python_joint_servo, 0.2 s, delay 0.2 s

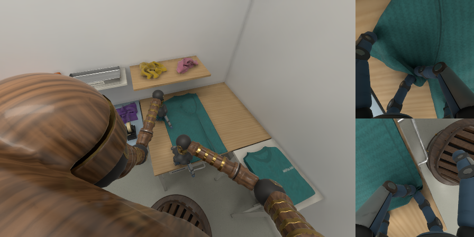R joints 2 41 -93 94 41 -91 -69, 379 207 794, 0 0 -100, -95 31 0, 0, tips 0 -10 174, 117 0 176, 0 9 173, -117 0 176. L joints 56 19 -32 87 6 -100 149, 581 571 795, 1 9 -100, 99 -12 0, 1, tips 0 11 175, 117 0 176, 0 -9 173, -138 -1 164. Torso joints 461. Base. Head 35 52. Camera 96 46 1698, 50 35 -79, 57 -82 0
right.servo_j([0.033, 0.714, -1.623, 1.647, 0.710, -1.592, -1.201])
right.gripper.move(0.000)
right.move_thumb(0.000, -0.010, 0.174)
right.move_index(0.117, 0.000, 0.176)
right.move_middle(0.000, 0.009, 0.173)
right.move_ring(-0.117, 0.000, 0.176)
left.servo_j([0.979, 0.334, -0.563, 1.512, 0.103, -1.746, 2.601])
left.gripper.move(0.001)
left.move_thumb(0.000, 0.011, 0.175)
left.move_index(0.117, 0.000, 0.176)
left.move_middle(0.000, -0.009, 0.173)
left.move_ring(-0.138, -0.001, 0.164)
torso.move(0.461)
base.move(0.000, 0.000, 0.000)
head.move(0.610, 0.909)

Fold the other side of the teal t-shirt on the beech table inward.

right.servo_j([0.034, 0.714, -1.622, 1.640, 0.713, -1.587, -1.207])
right.move_thumb(0.000, 0.007, 0.162)
right.move_index(0.116, 0.000, 0.177)
right.move_middle(0.000, -0.017, 0.154)
right.move_ring(-0.116, 0.000, 0.176)
left.servo_j([0.975, 0.328, -0.571, 1.512, 0.078, -1.730, 2.610])
left.gripper.move(0.000)
left.move_thumb(0.000, -0.007, 0.163)
left.move_index(0.116, 0.000, 0.177)
left.move_middle(0.000, 0.017, 0.154)
left.move_ring(-0.130, 0.000, 0.171)
